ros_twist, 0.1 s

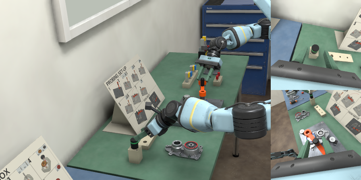R 540 -147 181, 22 72 -66, 95 -30 0, 40. L 684 367 139, 78 -7 -62, -9 -100 0, 55. Base. Camera 181 1522 902, 37 -83 -41, -93 -37 -8

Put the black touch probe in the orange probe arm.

right_twist: {linear: {x: -0.007, y: -0.041, z: 0.121}, angular: {x: 0.00, y: 0.00, z: 0.00}}
right_gripper: {position: 0.040}
left_twist: {linear: {x: 0.119, y: -0.011, z: -0.108}, angular: {x: 0.00, y: 0.00, z: 0.00}}
left_gripper: {position: 0.055}
cmd_vel: {linear: {x: 0.000, y: 0.000}, angular: {z: 0.00}}
